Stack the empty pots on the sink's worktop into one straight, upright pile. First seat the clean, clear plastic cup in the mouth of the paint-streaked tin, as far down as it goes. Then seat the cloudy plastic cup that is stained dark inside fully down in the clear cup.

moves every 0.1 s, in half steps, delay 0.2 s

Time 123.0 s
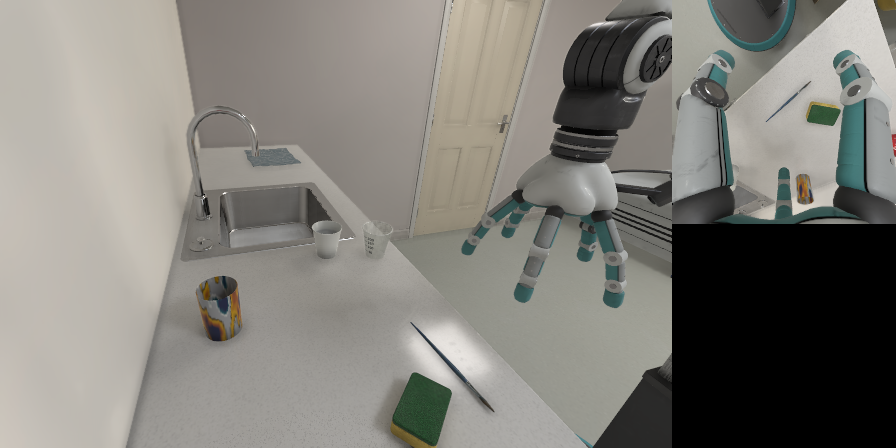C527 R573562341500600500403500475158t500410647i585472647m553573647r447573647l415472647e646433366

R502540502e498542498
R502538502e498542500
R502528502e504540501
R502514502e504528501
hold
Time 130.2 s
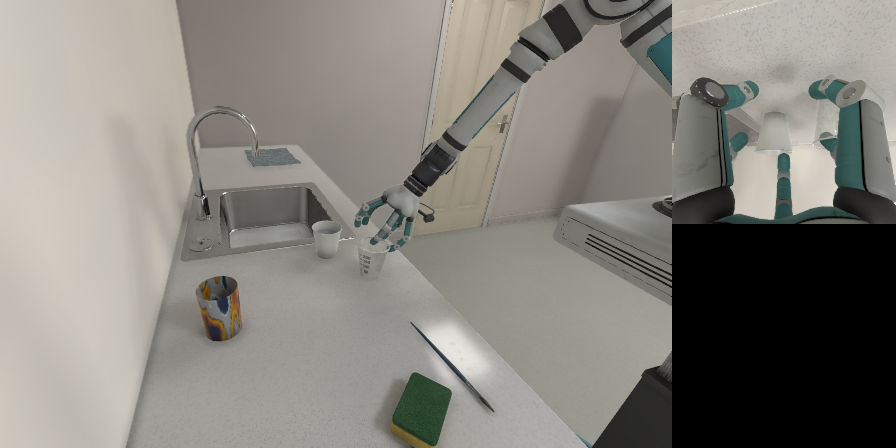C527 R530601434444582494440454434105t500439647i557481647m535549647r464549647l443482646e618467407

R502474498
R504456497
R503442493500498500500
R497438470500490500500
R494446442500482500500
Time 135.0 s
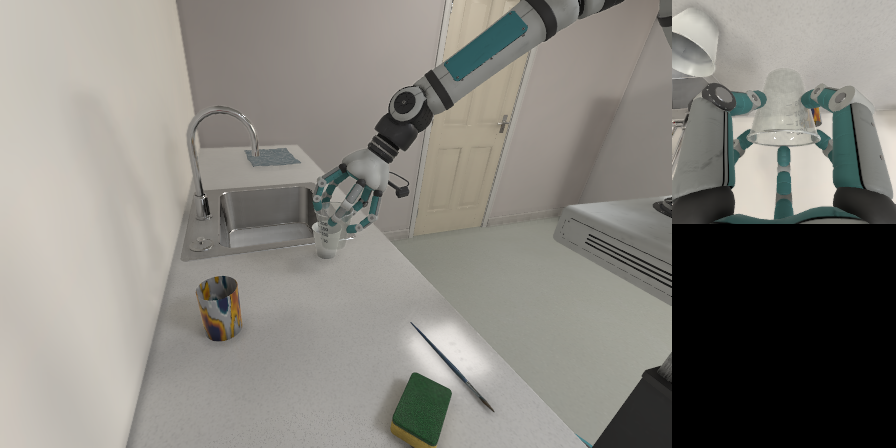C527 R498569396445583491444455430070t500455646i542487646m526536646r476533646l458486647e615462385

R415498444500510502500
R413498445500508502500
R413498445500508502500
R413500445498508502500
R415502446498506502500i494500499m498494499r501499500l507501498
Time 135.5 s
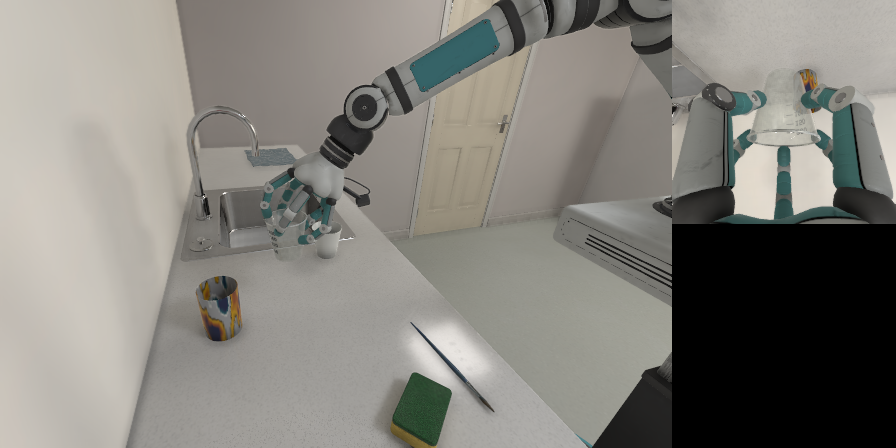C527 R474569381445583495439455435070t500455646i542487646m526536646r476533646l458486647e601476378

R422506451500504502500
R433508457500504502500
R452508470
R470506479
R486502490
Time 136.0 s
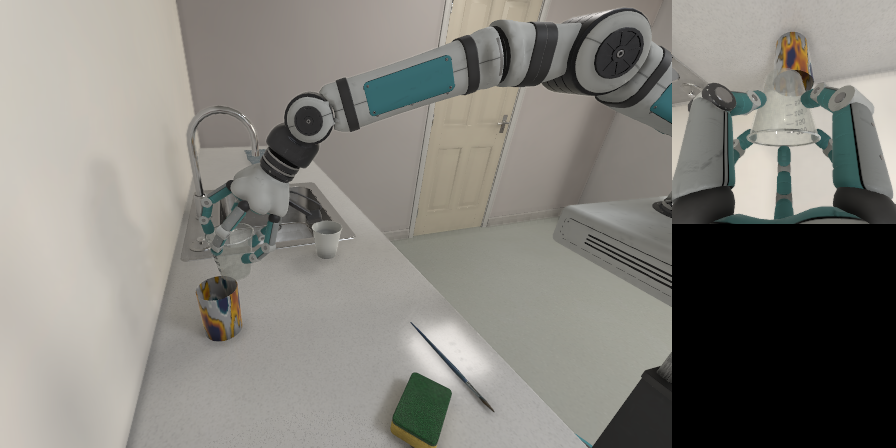C527 R453571368445583498435455438070t500455646i542486646m526535646r476533646l458486646e588501372

hold
hold
hold
hold
hold
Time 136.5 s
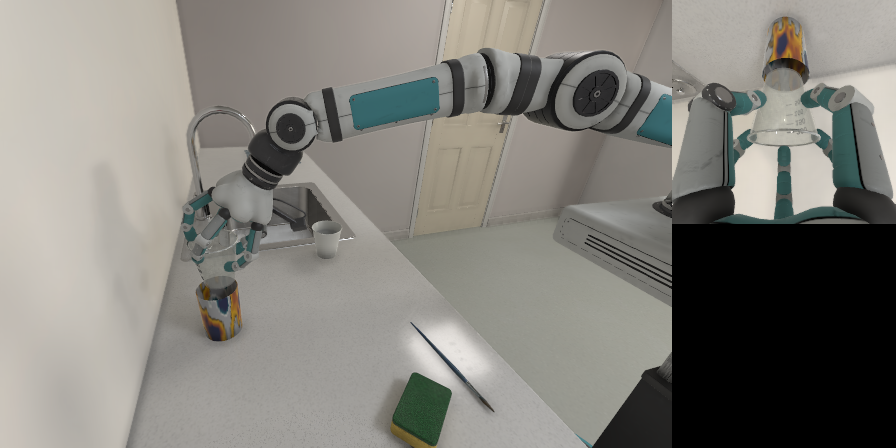C527 R449572366444583498436455438070t500455646i542486646m526535646r476533646l458486646e586505372

hold
R506498501
hold
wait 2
R499510496
R493526495t500503500i494502499m497495499r500499500l507500499
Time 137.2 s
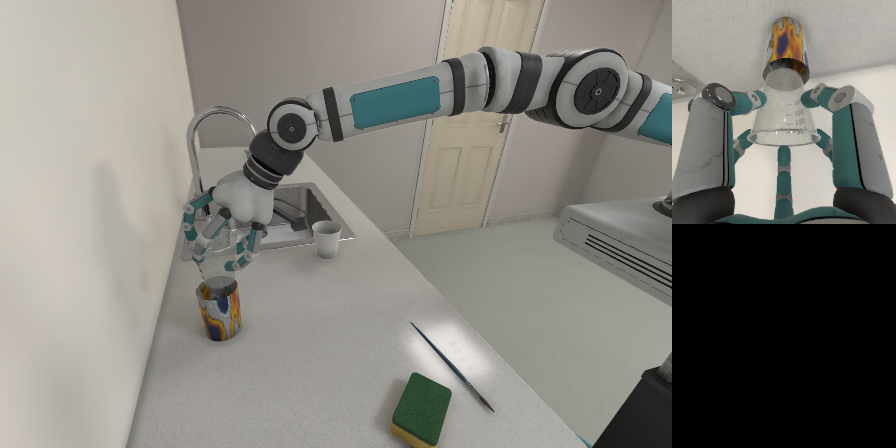C527 R450572366444583497436454438070t500455646i542486646m526535646r476533646l458486646e587505372

R495542495500500502500
R500548498
R504538499
R504528501
R504518499
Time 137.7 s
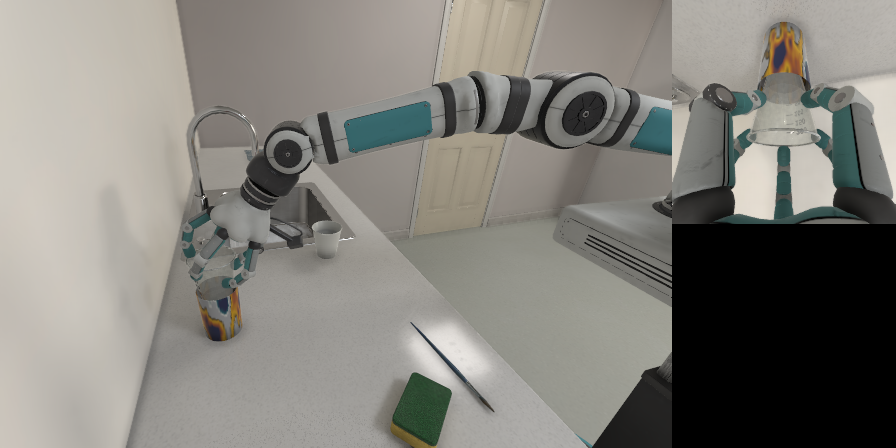C527 R448582365443582498436454438070t500455646i542486646m526535647r476533646l458485647e585513371

R506516499
hold
hold
R504498501
R504498501
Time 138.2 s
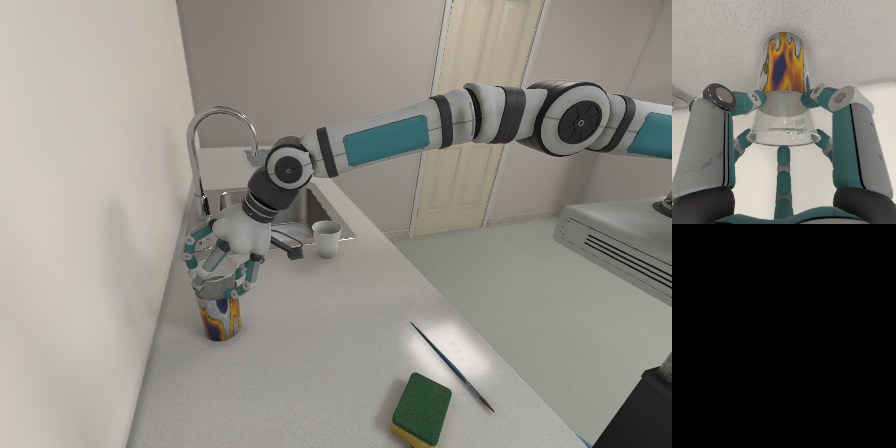C527 R448586365443582498436454438070t500455646i542486646m526535647r476533646l458485647e584514371

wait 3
Rt500502499i497500499m499498499l504501499
Rt500501500i499500500m500499500r500499500l501500500
Rt500499500i501500500m500501500r500501500l499500500
Rt500499500m500501500r499501500
Rt500499500i501499500m501501500r499502500l499499500
Rt500498500i502499500m501501500r499502500l499499500
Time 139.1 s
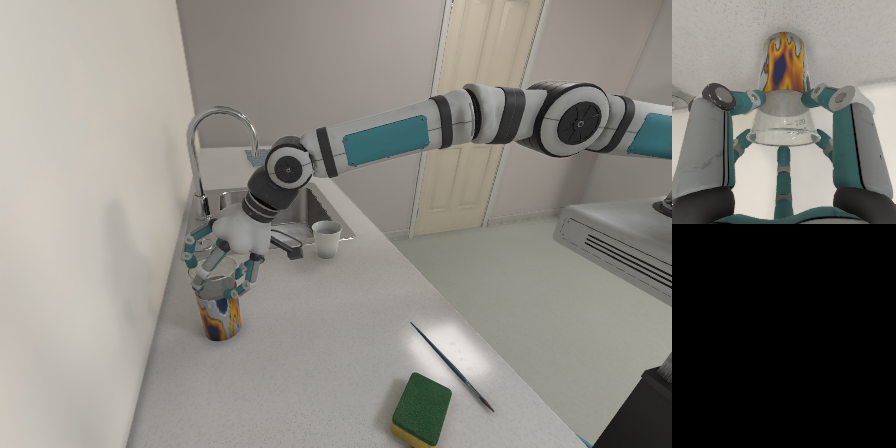C527 R448586365443582498436454438072t500454646i543486646m526536647r476533646l457485647e584515371

Rt500495500i505498500m503504500r497504500l495498500
Ri507497500m504505500r495507500l495499500
Ri508497500m503504500
Rr497504501
Ri507497501
Ri502499501
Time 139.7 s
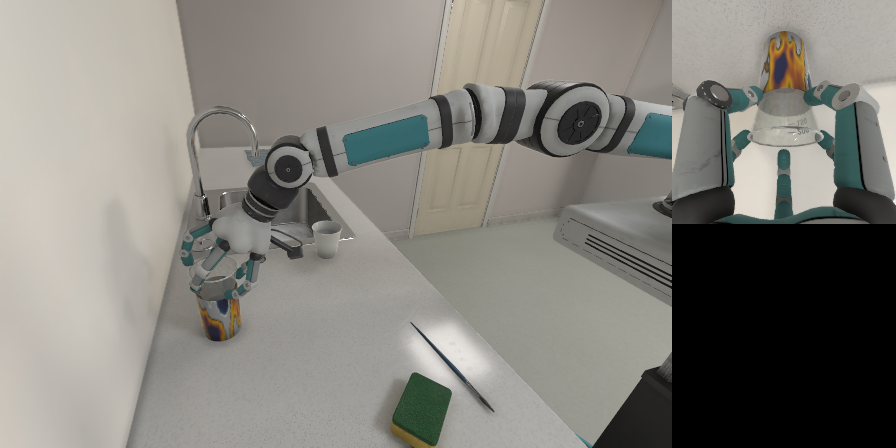C527 R448585365443582498436454438085t500449646i548485646m530541647r471540646l452484647e584515371

Ri498500500
Ri497501500
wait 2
R506484499t500498500i501500500m501502500r499502500l498500500
R506468501t500495500i504499500m503505500r497504500l494499500
R509450504t500492500i508498500m505507500r495507500l491498500
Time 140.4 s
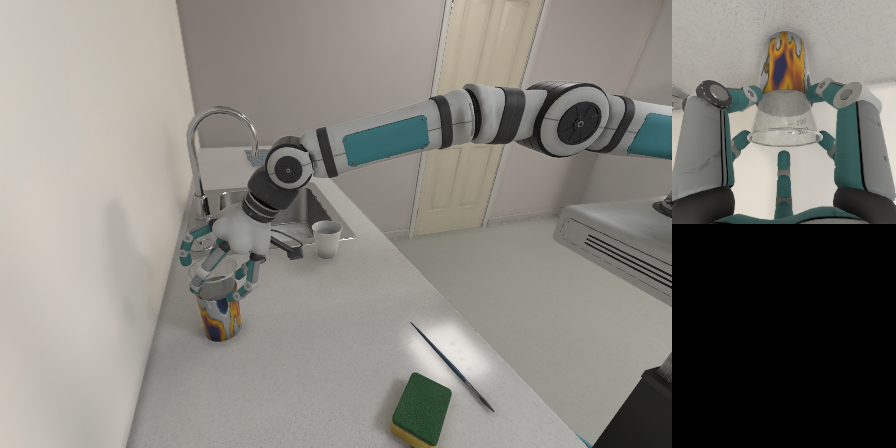C527 R448586365443582498436454438087t500449646i550484647m530541647r470541647l452484647e584514371

R515446514t500490500i510497500m506509500r494509500l490497500
R528446534500498500500t500489500i511496500m507509500r493509500l489496500
R544456555
R558470573500496500500
R564488582500496500500
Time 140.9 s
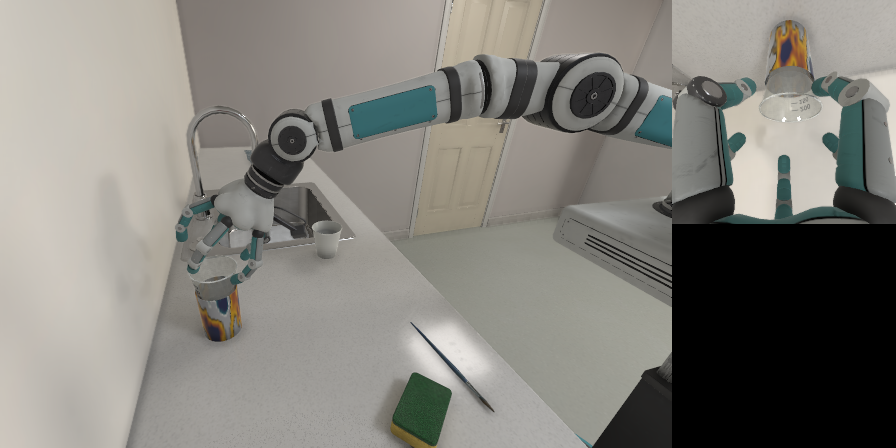C527 R451574370443582497437454438112t500436647i561480647m538552647r462552647l439480647e589498375

R566500584500494500500
R564502584500494500500
R564502584500494500500
R564502584500494500500
R566502584500494500500
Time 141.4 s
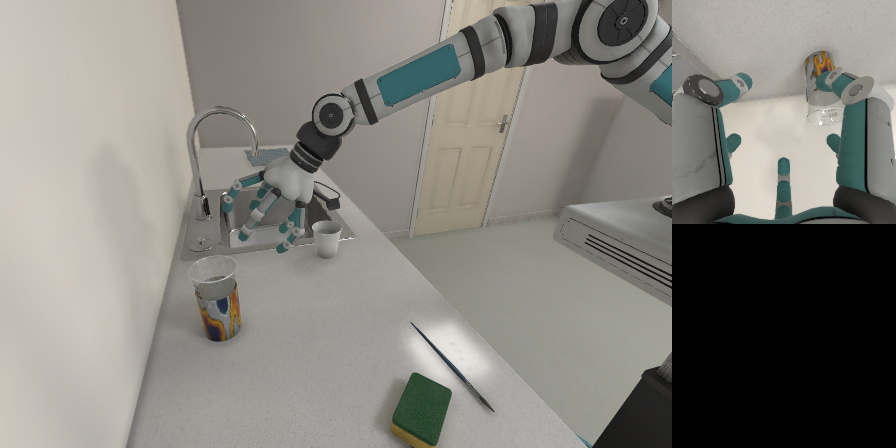C527 R467572392443582495440453435117t500433646i564479647m539554647r461554647l436479647e599480385

R566502584
R566506584500496498500
R564512584500494498500
R562518582500494500500
R561526580500494500500
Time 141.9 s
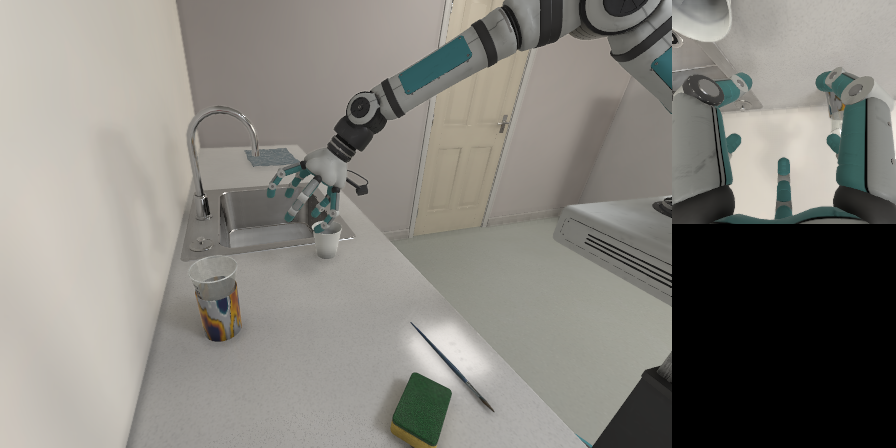C527 R484573415443582492443453432117t500433646i564479647m539554647r461554647l436479647e607473396

R555534569
R547542557500498500500
R531538539
R520530523
R510516508
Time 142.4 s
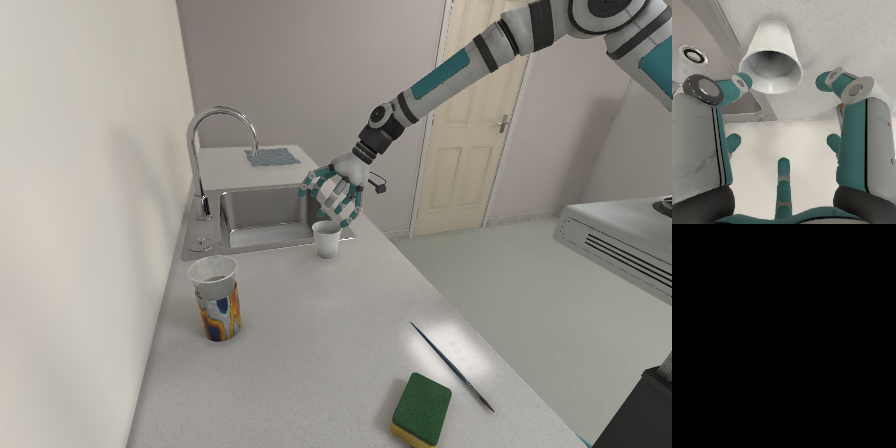C527 R498582434443582489446453431117t500433646i564479647m539554647r461554647l436479647e610474405

hold
hold
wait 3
R501496496
hold
hold
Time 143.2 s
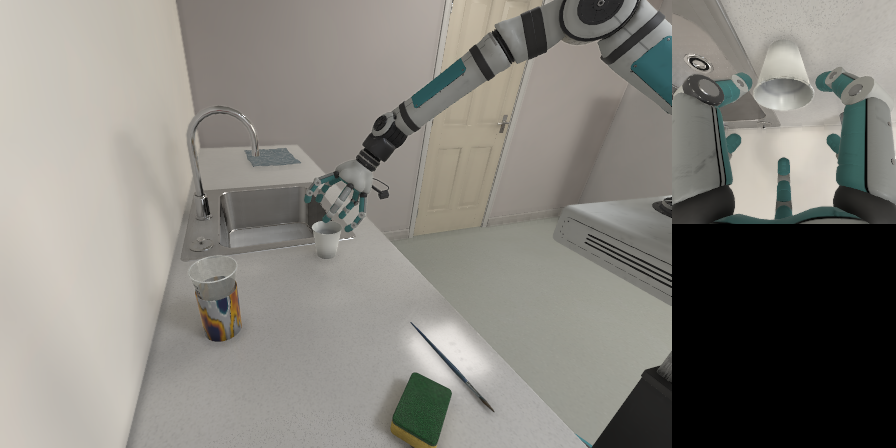C527 R499586436443582489446453431117t500433646i564479647m539554647r461554647l436479647e609475406

hold
R502510500t500505500i498501500m499498500r501499500l502501500
R502524500502498500500t500509500i494502500m496495500r503496500l505502500
R500538500t500511500i491503500m494493500r505493500l508503500
R500544500t500509500i490503500m493491500r507491500l510503500
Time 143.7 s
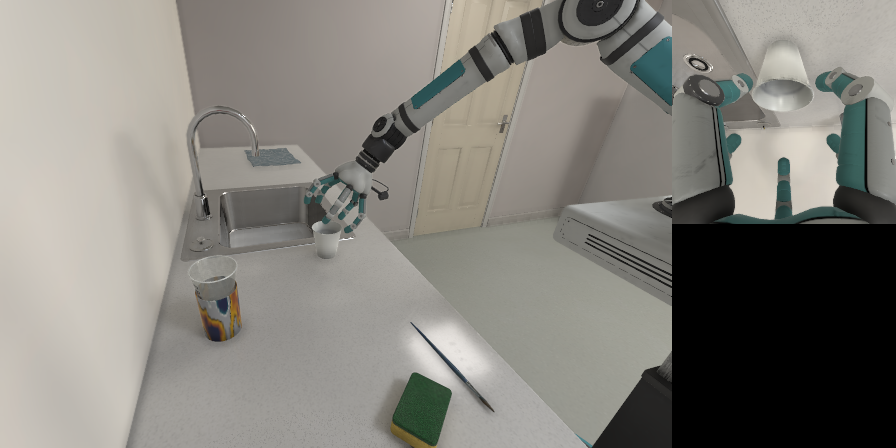C527 R499588436444582489446453430112t500438647i562480647m538552647r462553647l438480647e608476407

R502544498i489504500m493491500r507491500l511504500
R504538497t500505500i489504500m493491500r507491500l511504500
R504528499t500507500i489504500m494491500r507491500l511504500
R502516500t500505500i495501500m497496500r503496500l505501500
R502506500t500505500i496501500m498496500r503496500l505501500
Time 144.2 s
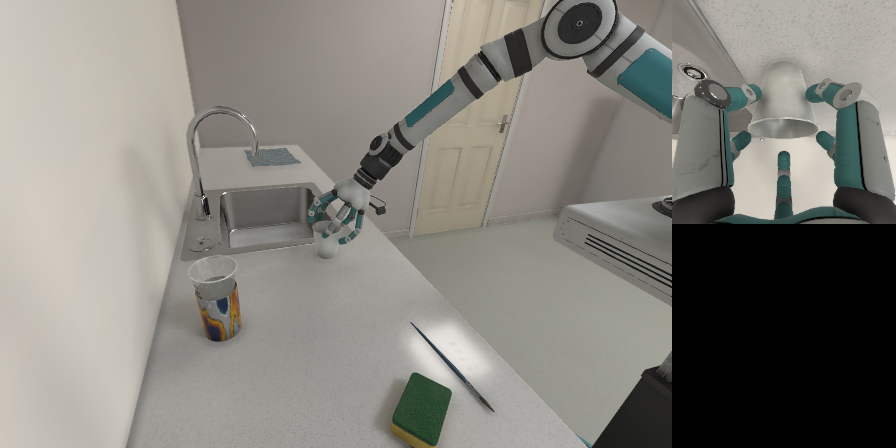C527 R498599436444582489446454430083t500449647i546485647m528539647r471540647l453485647e605482408

R504502497t500502500i499500500m500499500r501499500l501500500
Rt500503500i494502499m497495499r504495499l506502499
Rt500503499i493502498m496494498r504494498l507502498
Rt500505499i492502498m495493498r504494498l509503498
hold
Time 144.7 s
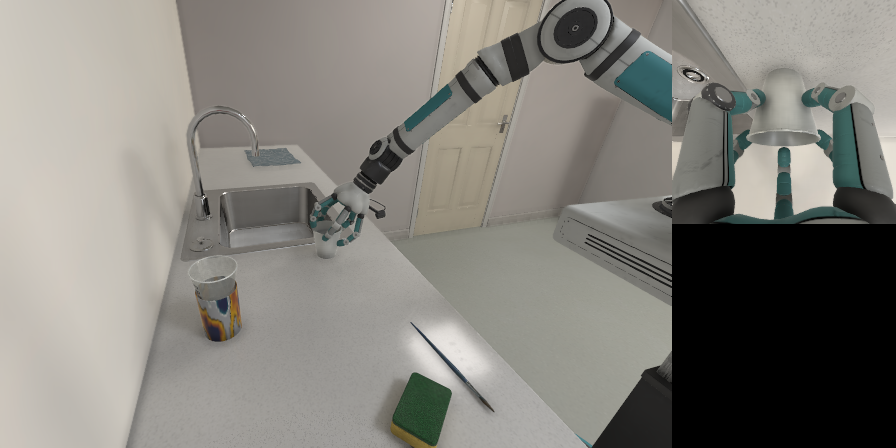C527 R498601436444582489446454430072t500454647i542486647m526536647r476534646l456486647e604483409

Ri494502499
hold
hold
R502482498i494501499l507502499
R499466496
R498446490
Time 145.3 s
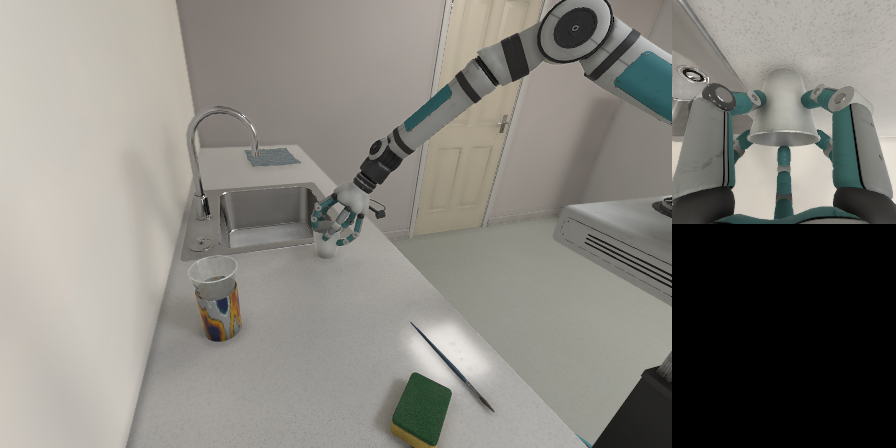C527 R498600436444582489446454430071t500455646i542487646m526536646r476533646l457486647e604482408

R495432485
R490414479500502500500
R485406472500504500500
R477404461500504500500
R471410454500504500500l508501498
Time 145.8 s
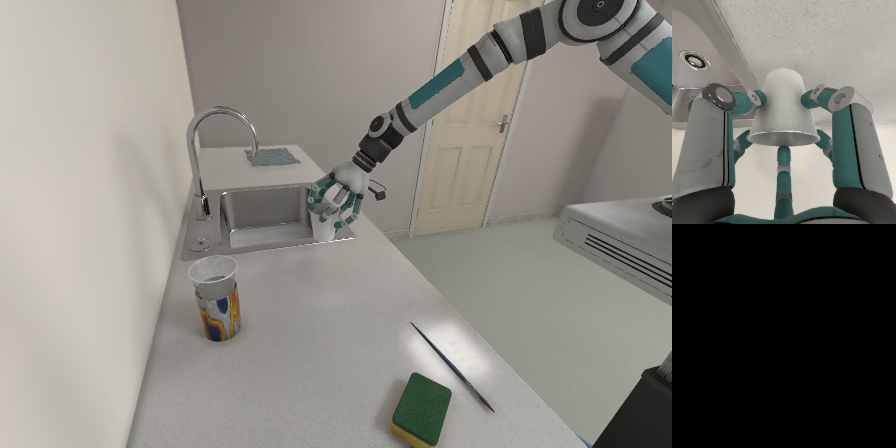C527 R495581432443582490445454431071t500455646i542487646m526536646r476532645l457486647e609473403

R463420444500504500500
R458430436500504500500
R452444427500504500500
R449456422500504502500
R445472419500504502500
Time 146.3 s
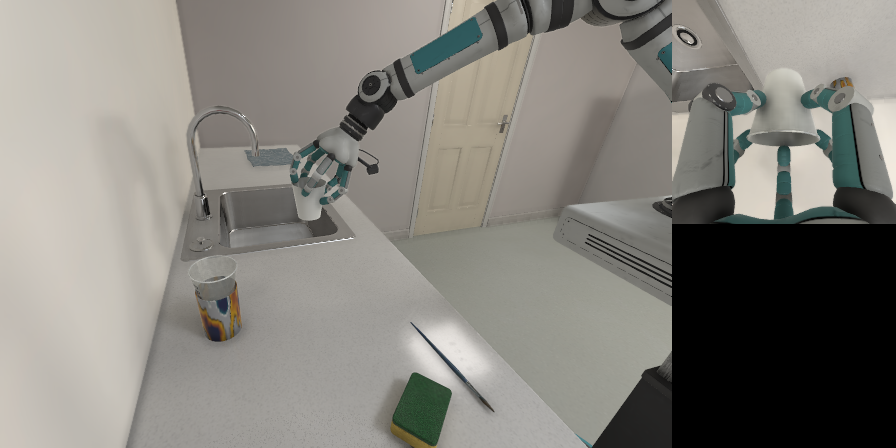C527 R485561417443582493442454433070t500455646i542487646m526536646r476532645l457486647e610468394

R444482417500506500500
R444492415498506500500
R444496413498504502500
R444498415500504502500
R442498415500504502500
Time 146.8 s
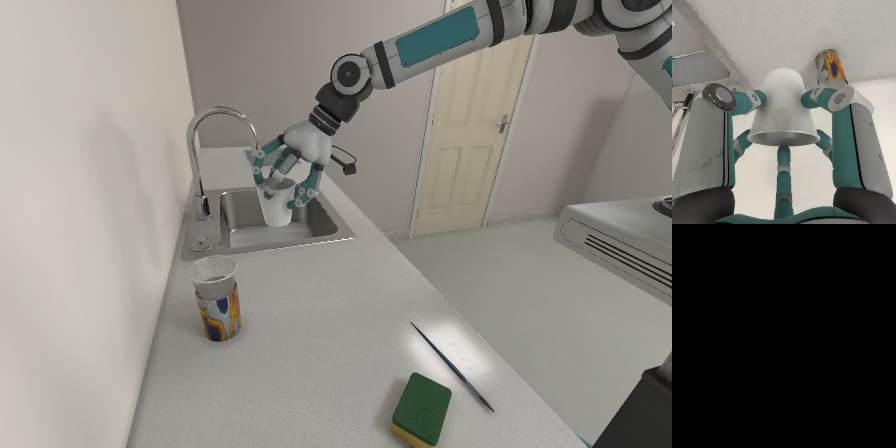C527 R469557394443582495439454435070t500455646i542487646m526536646r476532645l457486647e602475385

R442500415500504502500
R444504417500504500500
R450506424
R458510434500502502500
R471510452i493500499m497494499r502499500
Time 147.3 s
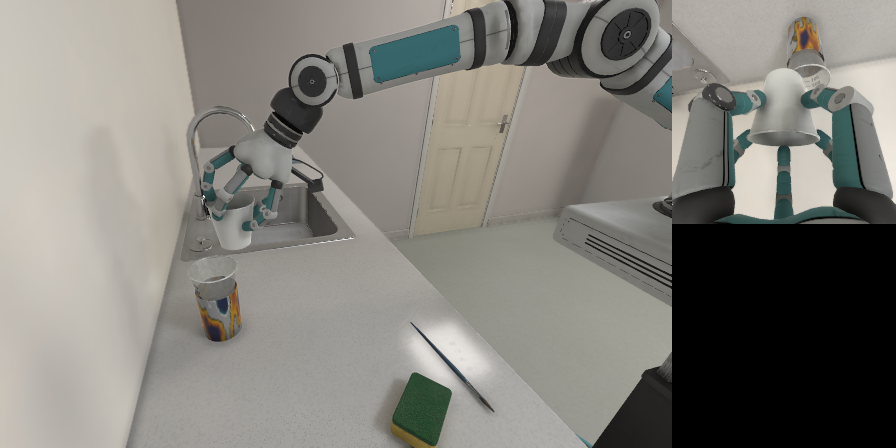C527 R453558372443582497437454437070t500455646i542487646m526536646r476532645l457486647e591493375

R483508471
R494504487
hold
hold
hold
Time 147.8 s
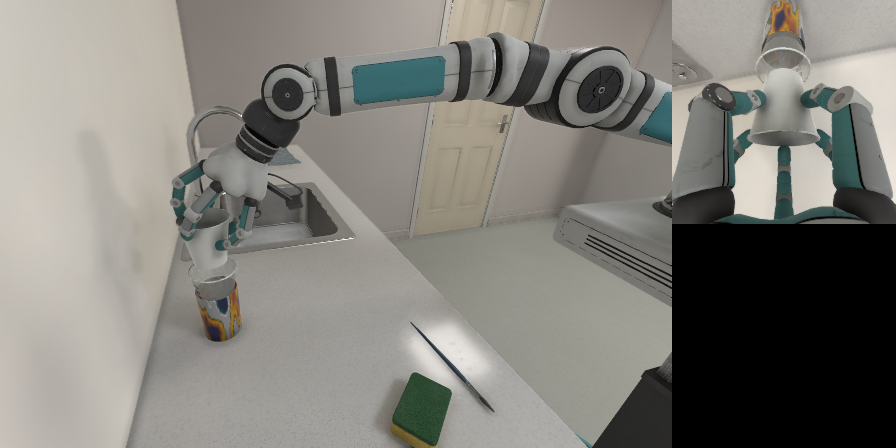C527 R448560364442582498437454438070t500455646i542486647m527536647r477532646l457486647e587504371

R506498501
R506500501
R504510501
R505524503498500500500
R505538503498502498500
R505546503
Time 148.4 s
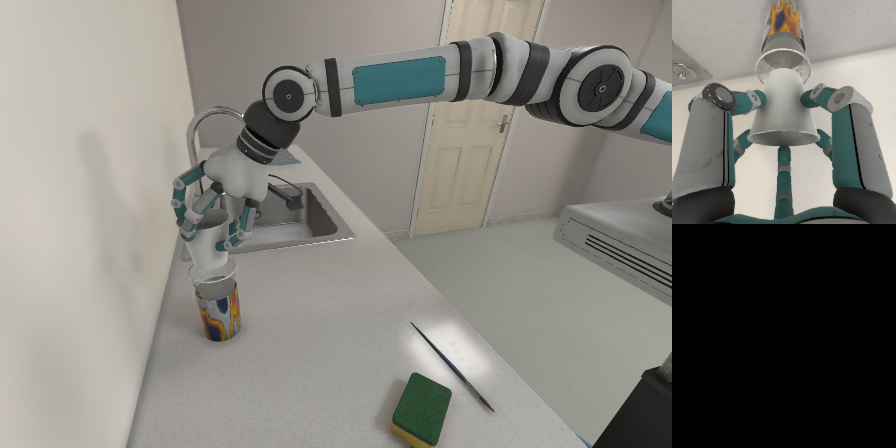C527 R448562365442582498437454438070t500455646i542486647m527536647r477532646l457486647e587505371

R506540501
R506524499
R506516499
R506514499i493502498r500499500l508500498
hold
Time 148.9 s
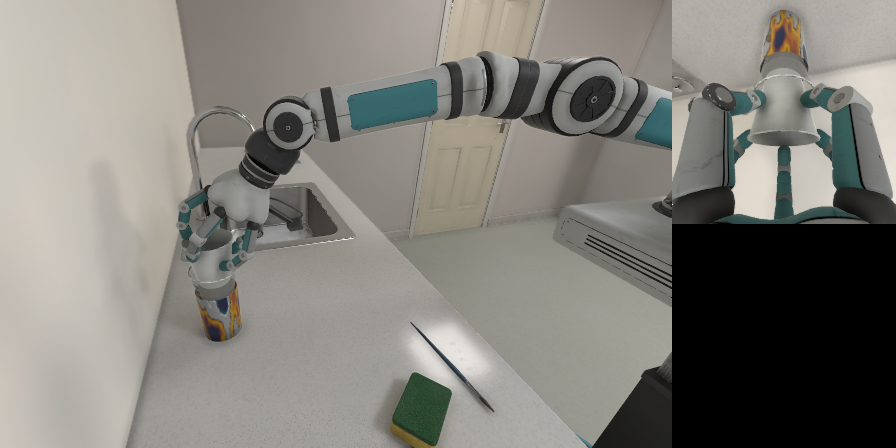C527 R448572365443582497436453439070t500455646i542486647m527536647r477532646l457486647e586508371

R504500501
hold
hold
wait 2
R506498501
hold
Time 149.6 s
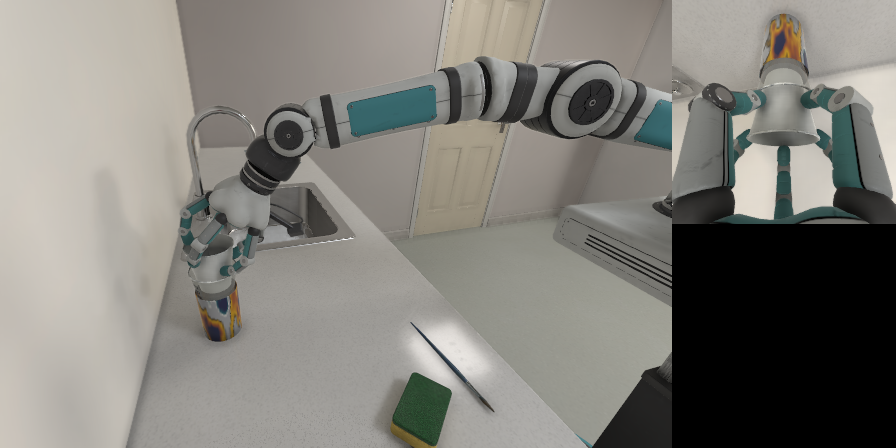C527 R448574365443582497436454439070t500455646i541487646m526536647r476532646l457486647e586508372

hold
hold
Rt500494501i503499501l508501498
Rt500495500m498497499l505501499
Rt500495500i503499500
Rt500495500i504499500m497498499r501500500l503503499
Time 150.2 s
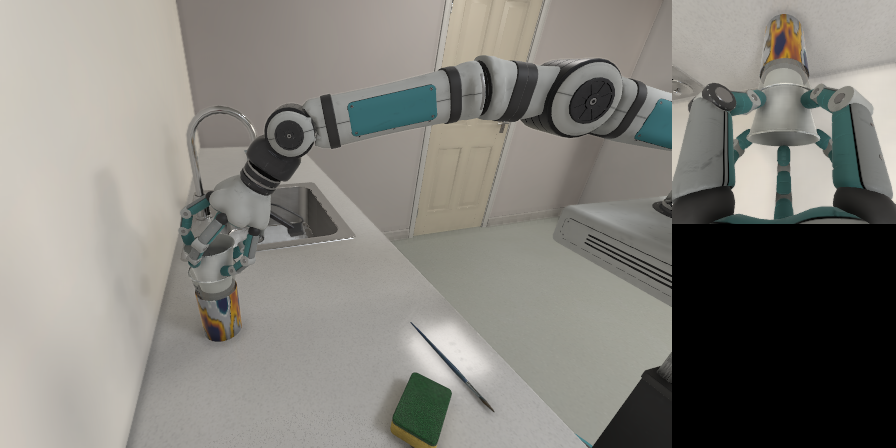C527 R448574365443582497436454439072t500452647i543486647m527535647r476532646l458485646e586508372

Rt500495500
Rt500495500i504499500
Rt500495500i503499500m498498499l502502499
hold
hold
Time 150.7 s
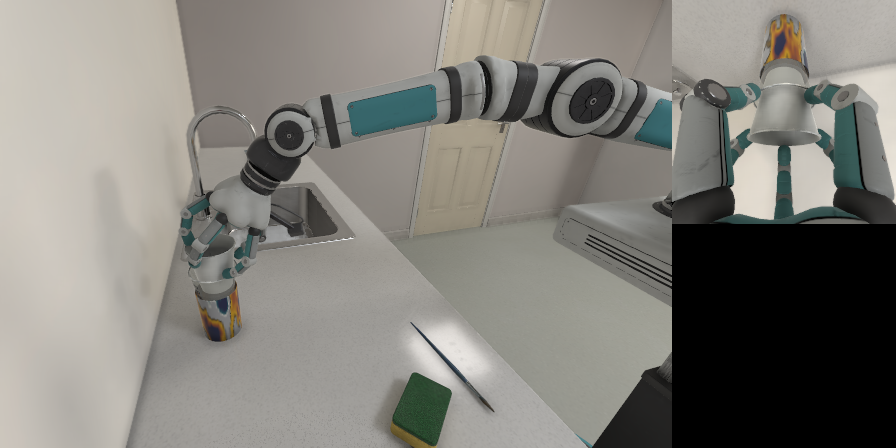C527 R448574365443582497436454439077t500444647i548485647m527536646r477532646l458485646e586508372

hold
hold
Rt500495500i503499500
hold
Rt500495500i503499500
Rt500497500i503499500
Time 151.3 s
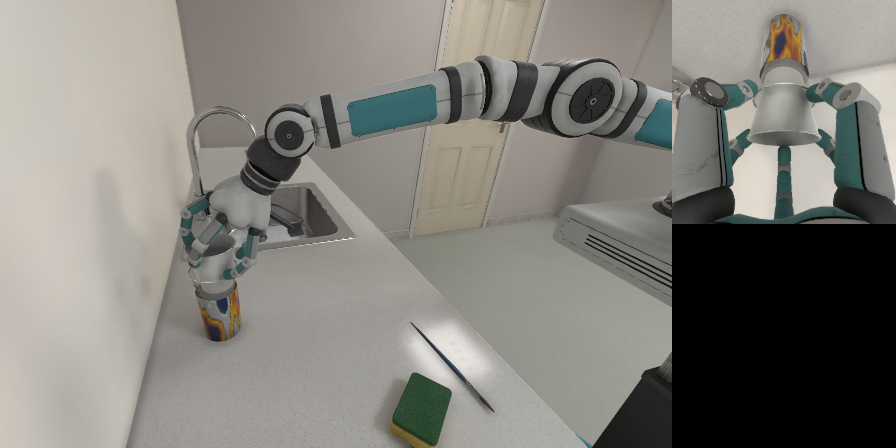C527 R448574365443582497436454439081t500439647i551484647m527536646r477532646l458485646e586508372

Ri503499500
Ri503499500
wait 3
R506500499
R506504499
R506508499
R506512499
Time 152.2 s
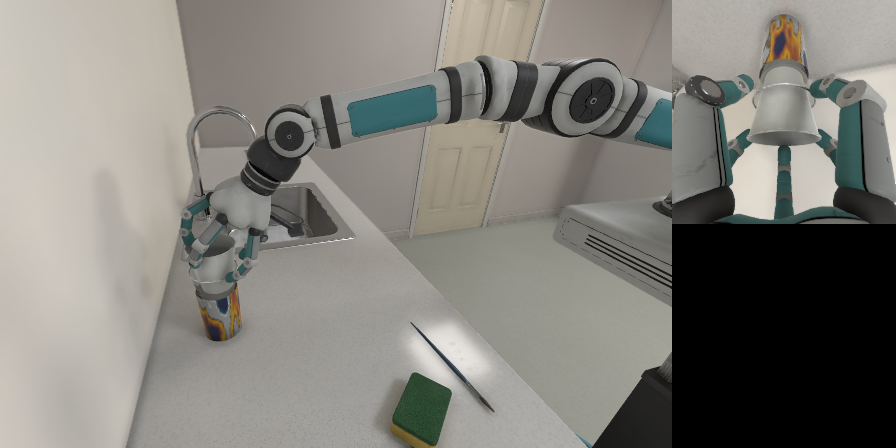C527 R448574365443582497436453439083t500435647i555482647m527536646r477532646l458485646e586508372

R504514499498500502500
R504514499
R504514501500500502500
R504512499
R504506499
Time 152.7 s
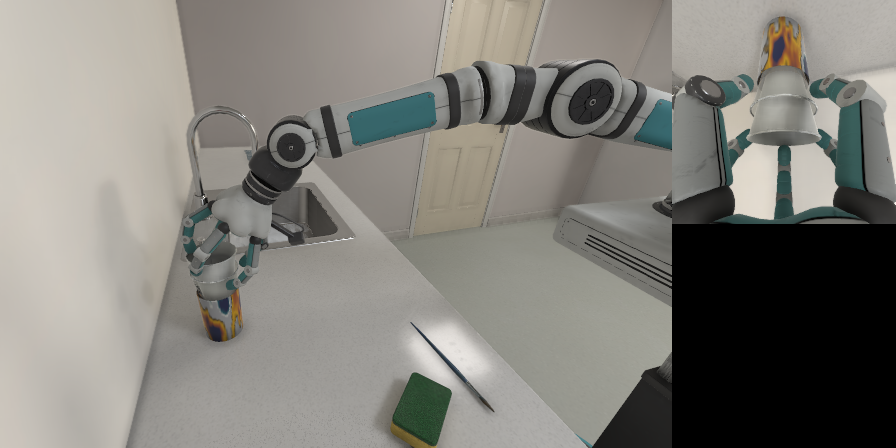C527 R448578365442581497437453439083t500435647i555482647m527536646r477532646l458485646e586508372

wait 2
Ri503499500l502501500
Ri501500500m499499500l501500500
Rm500501500l499500500
Rt500499500m501501500r499501500
Rt500498500m501501500l499500500
Rt500498500i501499500m501501500r499502500l499500500
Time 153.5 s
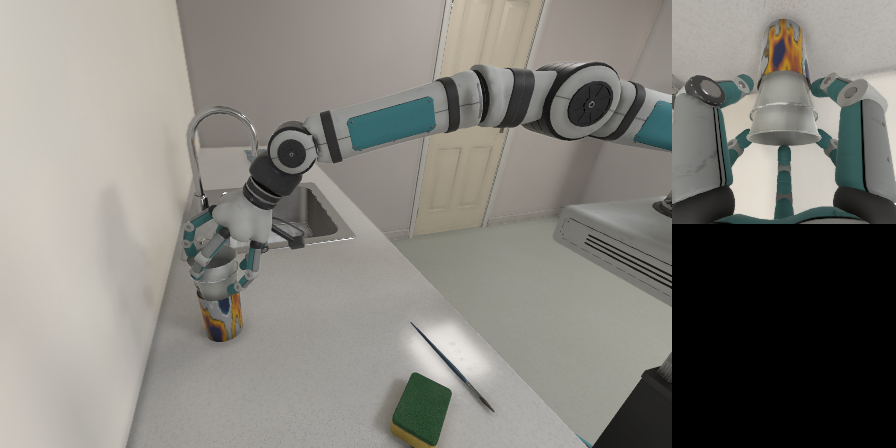C527 R448580365442581497437453439085t500435647i557482647m528537646r477532646l456484646e586509371

Rt500496500i503499500m502503500r498503500l497499500
Rt500494500i506498500m505507500r494508500l491498500
Rt500492500i509497500m508512500r490513501l485496500
Rt500495500i506498500m509514501r490514501l484496501
Rt500499499i502499499m507511500r490513500l488497500
Rt500502500r493510500
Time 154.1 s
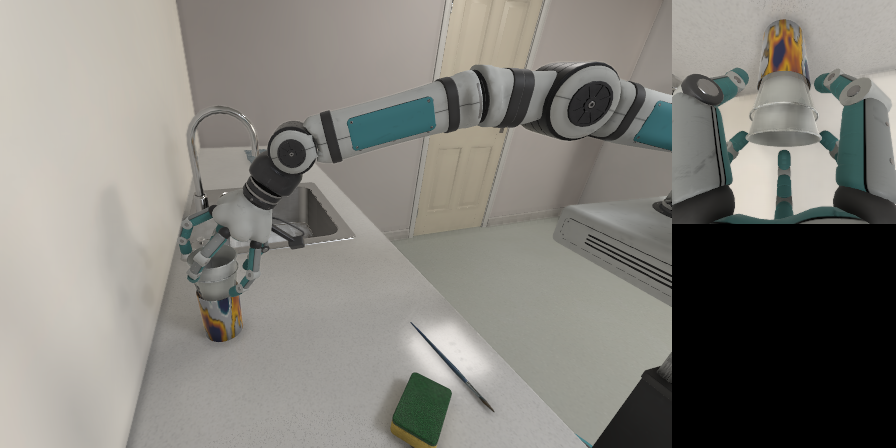C527 R448580365442581497437453439110t500426647i564479647m536548647r468545647l443481647e586509371

hold
Rt500502500
Rt500503500m500501500r499501500
R504486499t500503500
R506472499t500503500
R506456501t500503500
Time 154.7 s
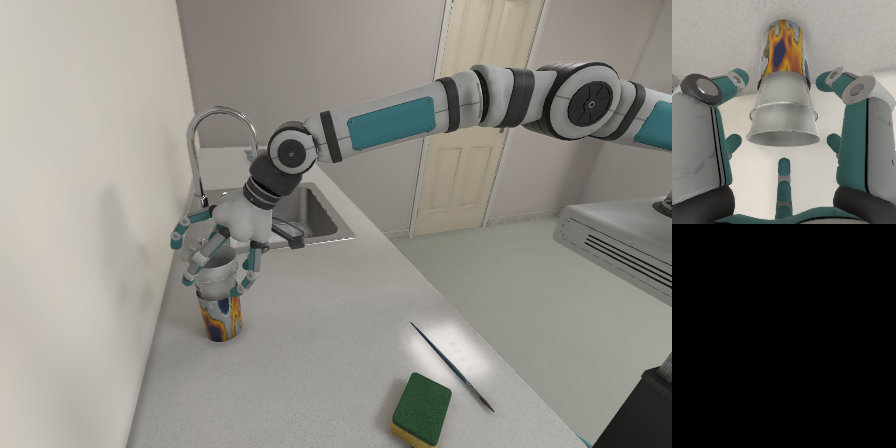C527 R448579365442581497437453439120t500430647i564479646m540554647r461554647l437479646e586508371

R506446501
R506422501
R512406500
R529406501
R545422502
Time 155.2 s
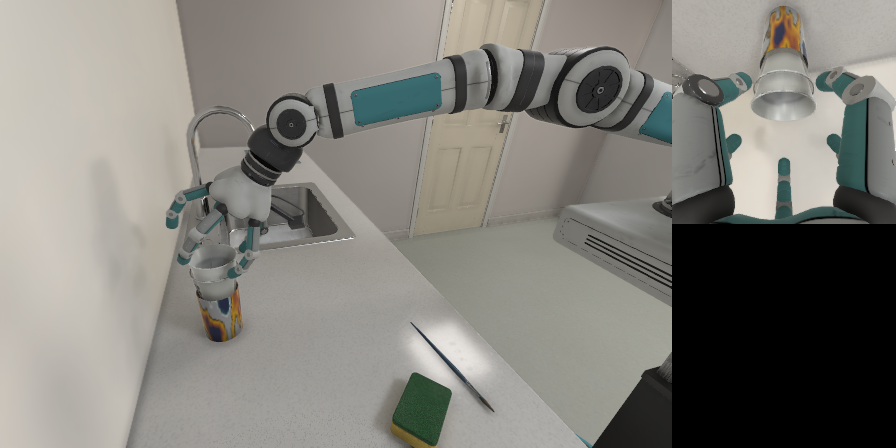C527 R449564365442581497437452439118t500433647i564479646m539554647r461554647l437479646e588501372

R545444502
R535466502
R516484501
R506494501
hold
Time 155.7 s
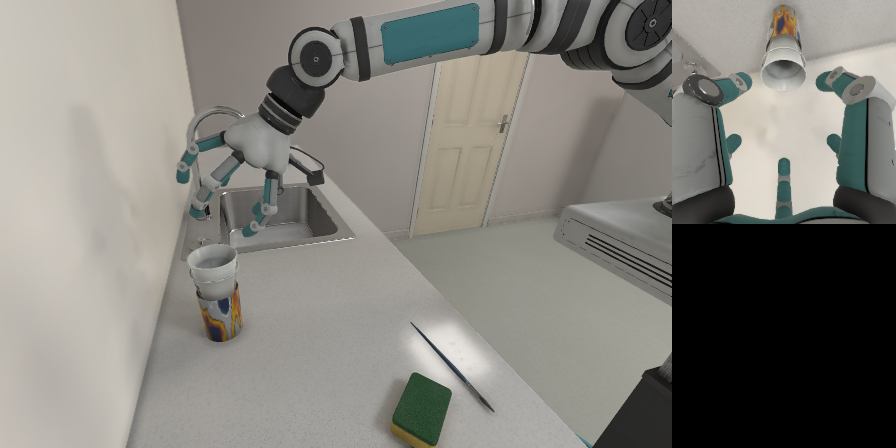C527 R457549365442581497437452439118t500433647i564479646m539554647r461554647l437479646e596484372

hold
hold
hold
hold
hold
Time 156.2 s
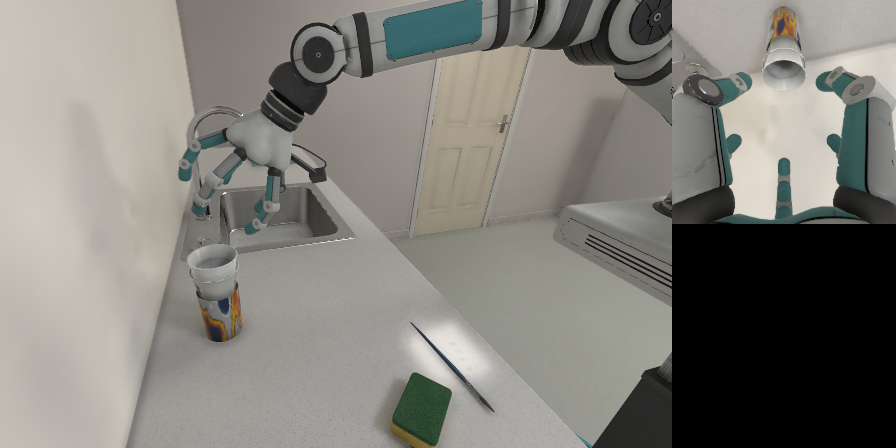C527 R457549365442581497437453439118t500433647i564479646m539554647r461554647l437479646e596484372

hold
hold
hold
hold
hold
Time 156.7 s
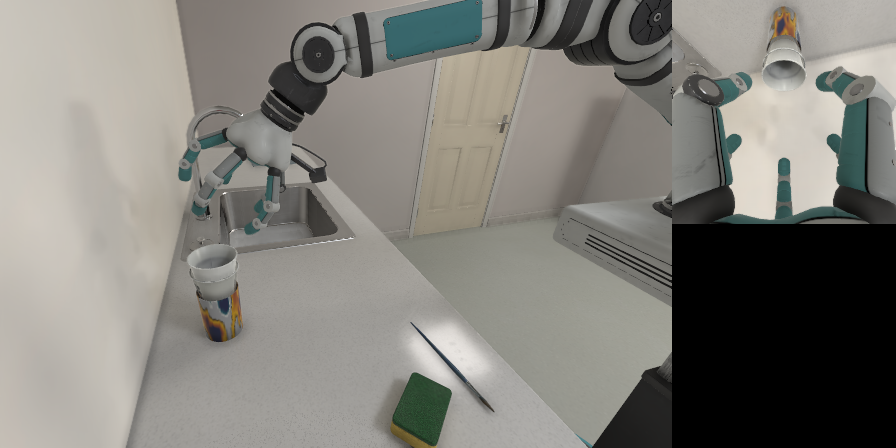C527 R457549365442581497437453439118t500433647i564479646m539554647r461554647l437479646e596484372

done
